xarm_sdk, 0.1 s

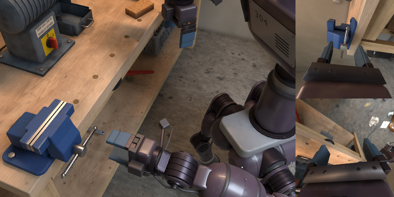R 445 -113 1059, 0 0 -100, 0 100 0, 94. L 714 101 930, 71 -71 0, 0 0 -100, 60. Camera 803 533 1576, -26 -63 -73, -93 38 0
right.set_servo_cartesian([444.8, -113.4, 1058.8, 180.0, 0.0, -180.0])
right.set_gripper_position(850)
left.set_servo_cartesian([713.7, 100.9, 930.1, -90.1, 0.3, -135.0])
left.set_gripper_position(543)

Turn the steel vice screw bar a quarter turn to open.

right.set_servo_cartesian([444.9, -113.4, 1058.6, 180.0, 0.0, -180.0])
left.set_servo_cartesian([723.8, 87.7, 929.1, -90.2, 0.3, -135.0])
